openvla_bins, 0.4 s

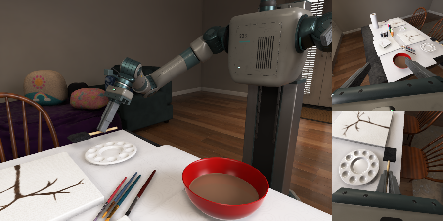R -242 67 813, -40 91 -14, -67 -18 72, 8. L 343 -125 355, -70 69 -17, -45 -25 86, 128. Camera 327, -2 -96 -27

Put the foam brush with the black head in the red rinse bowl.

177 95 80 128 113 123 0 128 128 128 128 128 128 255
